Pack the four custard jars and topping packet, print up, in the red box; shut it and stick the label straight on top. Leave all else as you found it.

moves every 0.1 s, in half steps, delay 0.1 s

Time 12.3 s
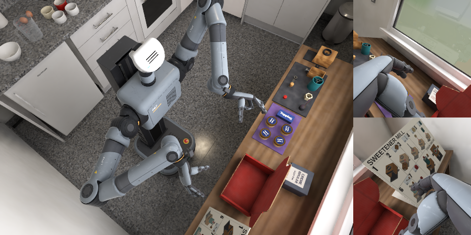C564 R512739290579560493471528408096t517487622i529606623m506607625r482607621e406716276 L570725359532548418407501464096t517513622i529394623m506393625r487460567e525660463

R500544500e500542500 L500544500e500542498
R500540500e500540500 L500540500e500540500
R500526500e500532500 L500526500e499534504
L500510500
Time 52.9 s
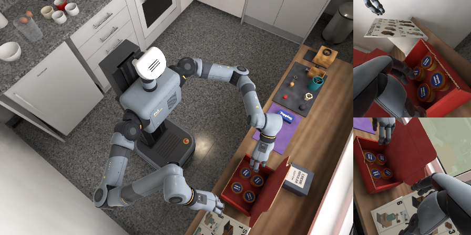C564 R511732266498598480600500491096t517487622i529606623m506607625r482607621e413732274 L581757316522595477554508584063t517492624i527413625m506414625r487460567e567743428

L566502582501504502500
L566506584501504502500
L566510584502504500500
L564512584504504501500e496490542
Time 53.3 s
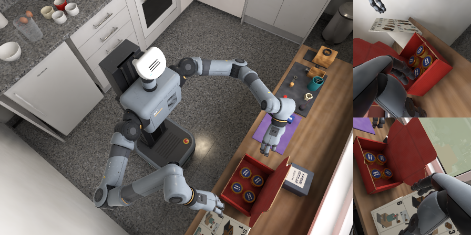C564 R511732266498598480600500491096t517487622i529606623m506607625r482607621e413732274 L596757335521595477556508582064t517493624i527413625m506413624r487460567e567742440

L564514584e495490538
L564514582501502502500e494494532
L562518583501504502500e496494526
L562520583
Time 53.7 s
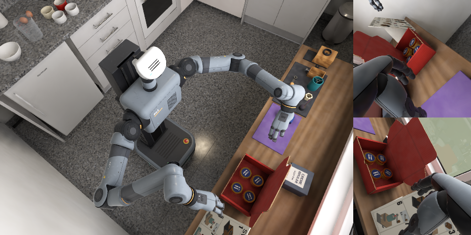C564 R511732266498598480600500491096t517487622i529606623m506607625r482607621e413732274 L610760353520595477558507581064t517493624i527413625m506413624r487460567e565741449

L562524581502504500500
L562524581504504501500
L560524581504504501500
L556526575
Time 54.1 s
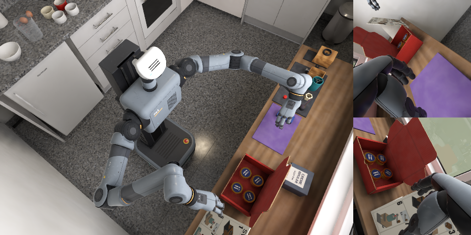C564 R511732267498598480600500491096t517487622i529606623m506607625r482607621e413732274 L622764369519595477561507579064t517493624i527413625m506413624r487460567e565740452

L546522563502502500500
L537516550502502500500
L520510528
hold
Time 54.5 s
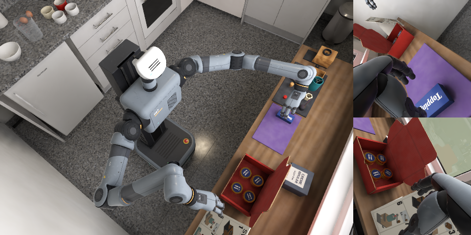C564 R511732267498598480600500491096t517487622i529606623m506607625r482607621e413732274 L634770386518596477562507578064t517493624i527413625m506413624r487460567e565739450

hold
hold
L502518499
L505536495
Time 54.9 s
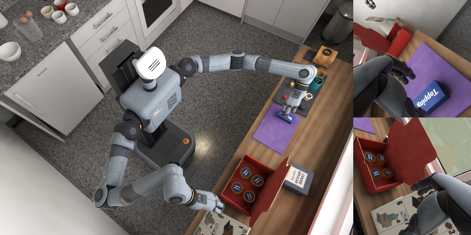C564 R511732266498598480600500491096t517487622i529606623m506607625r482607621e413732274 L635770387518596478562506578064t517493624i527413625m506413624r487460567e566739449

L506548493
L504550493t500499500i500502500m500503500
L503544495t500493500i499507500m500508500
L501532496t500489500i499511500m500512500
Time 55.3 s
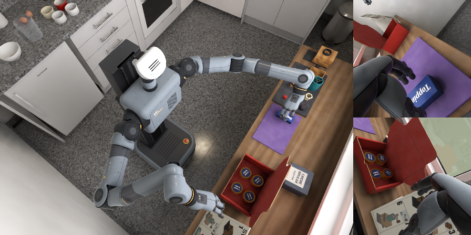C564 R511732266498598480600500491096t517487622i529606623m506607625r482607621e413732274 L636780386518596478562506578063t517493624i527413625m506414624r487460567e565742447

L500516500t500490500i499511500m500512500
Lt500491500i499511500m500510500
L500500500t500499500i499506500m500499500
Lt500498499i500501499m500501499
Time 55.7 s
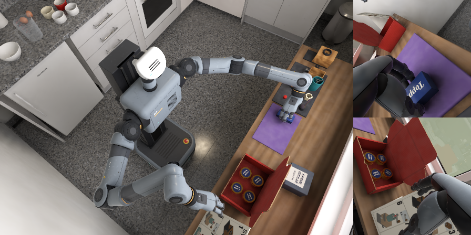C564 R511732266498598480600500491096t517487622i529606623m506607625r482607621e413732274 L637784385518596478562506578042t517484624i526426625m506426625r487460567e565744446

Lt501492499i500502499m500503499r500500498
Lt501487498i500505499m500506499r500500497
L499496498t501487498i500506499r500500497
L491486487t501486498i499508499m500508498r500500497e502490507
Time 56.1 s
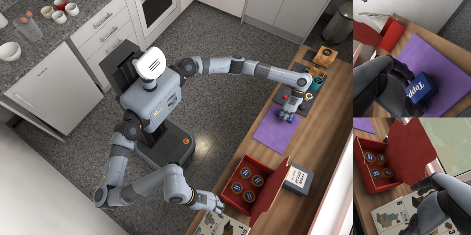C564 R511732266498598480600500491096t517487622i529606623m506607625r482607621e413732274 L637785385518596478562506578041t517484624i526426625m506426624r487460565e565744446

L481472477r500500497
L470462462r500500497
L460458447r500500497
L452458435500498500500
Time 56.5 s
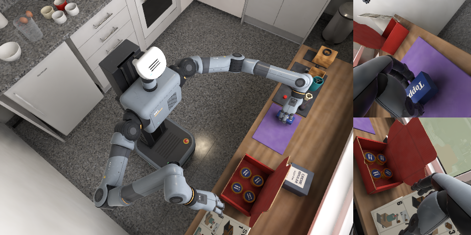C564 R511732267498598480600500491096t517487622i529606623m506607625r482607621e413732274 L633779380518596478562506578040t517483624i526427625m506427625r487460561e565742449

L448462427r500499498
L445466423498498500500
L441470422
L441474422498498500500r500499498e504500483
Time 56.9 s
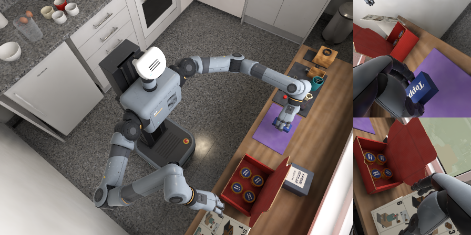C564 R511732266498598480600500491096t517487622i529606623m506607625r482607621e413732274 L621771365518596479561506579040t517483624i526427625m506427625r487459558e565743448

L441476420e506496477
L441480420500498500500
L440484419
L441486420498498500500
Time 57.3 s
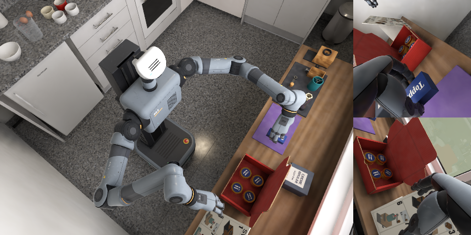C564 R511732266498598480600500491096t517487622i529606623m506607625r482607621e413732274 L610766349519596479560506580040t517483624i526427625m506427624r487458556e566743443

L440488419
L440492417498498500500
L440496419
L440498417500498500500e498498448
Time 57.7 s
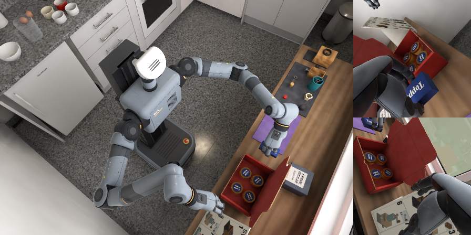C564 R511732266498598480600500491096t517487622i529606623m506607625r482607621e413732274 L595763329519596479559506581040t517483624i526427625m506427624r487458556e567744433

L441502420e497496446
L443506422498498500500e493500445
L446508425
L456510438
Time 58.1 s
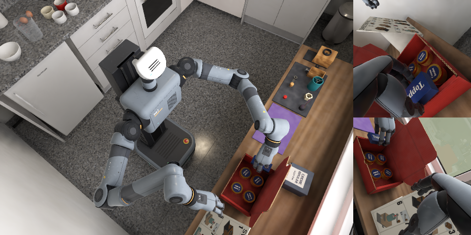C564 R511732266498598480600500491096t517487622i529606623m506607625r482607621e413732274 L582764311519596479558506581040t517483624i526427625m506427624r487458556e566744420

L464508452
L480504474
hold
hold
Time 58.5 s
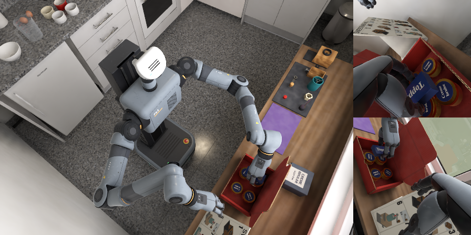C564 R511732266498598480600500491096t517487622i529606623m506607625r482607621e412732274 L574766300519596479558506581040t517483624i526427625m506427624r487458556e564744412

hold
L500518500
L500536500
L500544500
